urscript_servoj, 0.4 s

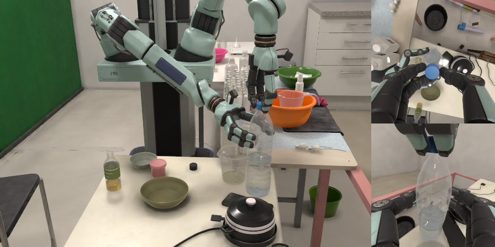R joints -21 93 29 72 9 -46 53, 681 422 205, 67 70 -26, 72 -69 1, 68, tips 0 -45 175, 15 46 178, -15 45 178. L joints -4 46 -32 68 -17 75 158, 689 425 314, 0 0 -100, 94 33 0, 24, tips 0 25 177, 15 -25 179, -15 -19 178. Torso joints 451. Camera 1835 326 737, -91 -11 -39, -11 99 -3
servoj([-0.3700, 1.6185, 0.5084, 1.2480, 0.1582, -0.8092, 0.9276]) # right
rq_move(141) # right
set_thumb([0.000, -0.045, 0.175]) # right
set_index([0.015, 0.046, 0.178]) # right
set_middle([-0.015, 0.045, 0.178]) # right
servoj([-0.0640, 0.8059, -0.5619, 1.1907, -0.2929, 1.3081, 2.7631]) # left
rq_move(214) # left
set_thumb([0.000, 0.025, 0.177]) # left
set_index([0.015, -0.025, 0.179]) # left
set_middle([-0.015, -0.019, 0.178]) # left
set_torso([0.451])

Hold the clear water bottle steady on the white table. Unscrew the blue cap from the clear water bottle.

servoj([-0.3680, 1.6186, 0.5109, 1.2487, 0.1555, -0.8069, 0.9312]) # right
rq_move(165) # right
set_thumb([0.000, -0.011, 0.166]) # right
set_index([0.015, 0.017, 0.172]) # right
set_middle([-0.015, 0.014, 0.171]) # right
servoj([-0.0040, 0.7812, -0.4450, 1.1861, -0.3952, 1.3172, 2.2668]) # left
rq_move(193) # left
set_thumb([0.000, 0.031, 0.176]) # left
set_index([0.015, -0.031, 0.178]) # left
set_middle([-0.015, -0.029, 0.178]) # left
